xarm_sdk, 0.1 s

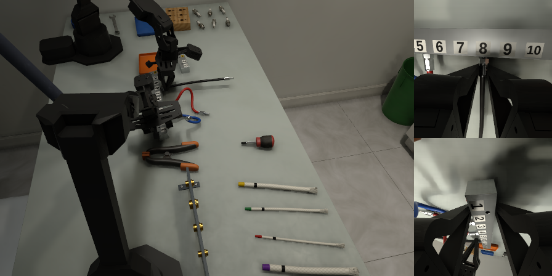R 212 -41 22, 22 38 -90, -98 12 -18, 30. L 268 125 27, -8 -12 -99, 15 98 -13, 10. Camera 151 -651 672, 20 62 -76, 95 -32 0
right.set_servo_cartesian([211.9, -40.8, 21.5, -168.5, 23.6, -92.6])
right.set_gripper_position(385)
left.set_servo_cartesian([267.9, 125.2, 26.9, -172.3, -3.6, 170.6])
left.set_gripper_position(131)

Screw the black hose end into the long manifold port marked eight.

right.set_servo_cartesian([212.1, -40.9, 21.5, -168.6, 23.6, -92.7])
right.set_gripper_position(331)
left.set_servo_cartesian([267.8, 125.9, 26.7, -159.0, -2.3, 167.0])
left.set_gripper_position(81)
